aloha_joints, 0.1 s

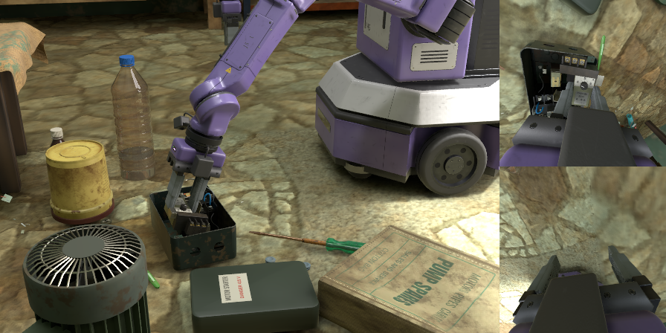R joints 127 44 58 108 85 93 -154, 477 -178 284, 0 0 -100, 0 -100 0, 94. L joints 118 7 -18 76 44 -30 70, 632 412 118, 34 4 -94, 90 26 34, 35. Torso joints 11. Camera 619 1444 661, -11 -90 -42, -99 12 -1
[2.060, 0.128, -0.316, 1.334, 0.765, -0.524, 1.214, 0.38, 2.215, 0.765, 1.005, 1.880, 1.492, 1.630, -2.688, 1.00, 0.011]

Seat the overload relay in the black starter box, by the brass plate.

[2.040, 0.101, -0.328, 1.332, 0.758, -0.500, 1.224, 0.27, 2.214, 0.764, 1.005, 1.879, 1.492, 1.630, -2.689, 1.00, 0.011]
